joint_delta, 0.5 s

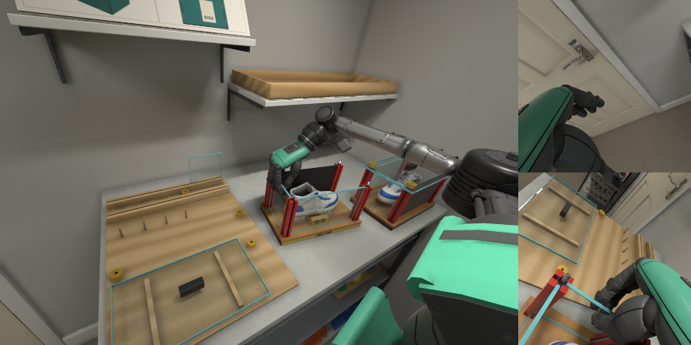R joints 105 89 -98 84 129 -79 -78, 437 -455 140, 2 5 -100, 36 93 6, 0, tips 16 37 125, 24 52 126, 7 52 126, -10 43 56, -22 42 51. L joints 91 66 -38 116 79 -107 40, 444 286 370, 0 1 -100, -100 0 0, 96, tips 15 12 123, 21 -106 124, 4 -106 125, -13 -107 122, -28 -104 102. Torso joints 235. Base. Head -42 26. Camera 129 -61 489, 61 -60 -52, -66 -75 9

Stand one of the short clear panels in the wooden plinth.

R498500499499501501498502t500498500i500502500m500501500r500500500l500500500 L501499500499500499500500 B500500500
